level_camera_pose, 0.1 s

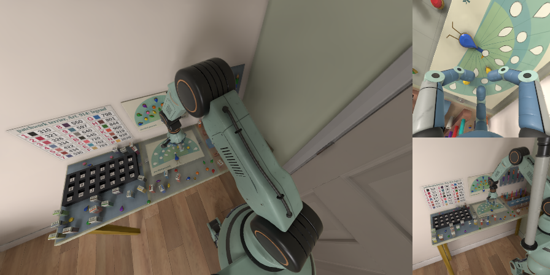R -160 685 439, 0 100 0, -45 0 89, 26, tips 0 -21 133, 18 10 133, -18 10 133. Base. Camera 1532, 0 81 59, 100 0 0
R460671360500600500455500589026t500500500i500500500m500500500 B500500500

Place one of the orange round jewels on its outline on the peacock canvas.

R467667350500600500455500589027
